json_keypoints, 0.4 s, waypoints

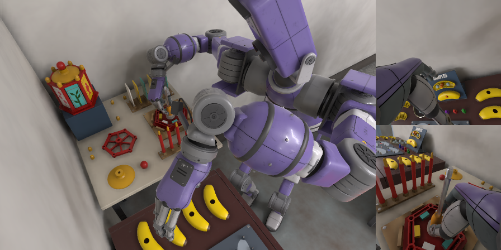R 236 -399 857, -6 40 -92, 99 13 -1, 10, tips 16 29 124, 15 62 125, 6 45 62, -10 43 56. L 605 -7 1113, 0 0 -100, -100 0 0, 96, tips 15 12 123, 21 -106 124, 4 -106 125, -13 -107 122. Base. Camera 759 192 1632, -48 -46 -75, -61 79 -8
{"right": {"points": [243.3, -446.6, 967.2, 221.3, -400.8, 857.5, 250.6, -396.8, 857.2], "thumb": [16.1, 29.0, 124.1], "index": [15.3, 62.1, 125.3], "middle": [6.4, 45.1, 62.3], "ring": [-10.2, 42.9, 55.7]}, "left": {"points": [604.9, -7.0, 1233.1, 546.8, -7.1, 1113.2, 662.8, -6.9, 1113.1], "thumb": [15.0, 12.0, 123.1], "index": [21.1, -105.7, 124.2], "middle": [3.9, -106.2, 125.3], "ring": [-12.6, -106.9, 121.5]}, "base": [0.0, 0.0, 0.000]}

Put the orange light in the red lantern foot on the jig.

{"right": {"points": [243.4, -446.4, 964.2, 226.1, -400.3, 854.4, 245.9, -397.5, 854.2], "thumb": [16.1, 38.5, 121.6], "index": [16.5, 52.7, 122.4], "middle": [6.4, 45.2, 62.2], "ring": [-10.2, 43.0, 55.8]}, "left": {"points": [604.8, -6.9, 1233.4, 546.7, -7.0, 1113.5, 662.7, -6.9, 1113.4]}}
